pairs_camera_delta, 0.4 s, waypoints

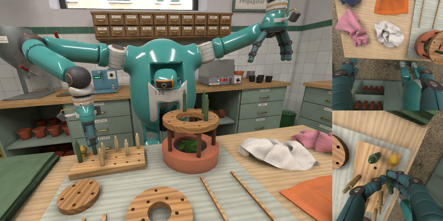R -268 117 572, 3 94 33, -51 -27 82, 3, tips 0 -10 146, 12 8 146, -12 13 147. L 380 -196 579, 5 95 30, -98 10 -16, 126, tips 0 75 145, 12 -74 147, -12 -74 147. Base. Camera 1160, -4 -95 -30

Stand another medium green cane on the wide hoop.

R: position x=+1 y=-31 z=-10 grip=-3 thumb thumb_x=+0 thumb_y=+5 thumb_z=-2 index index_x=+0 index_y=+0 index_z=+0 middle middle_x=+0 middle_y=-5 middle_z=-1 | L: position x=+0 y=+0 z=+0 | base forward=+0 left=+0 turn_left=+0.0
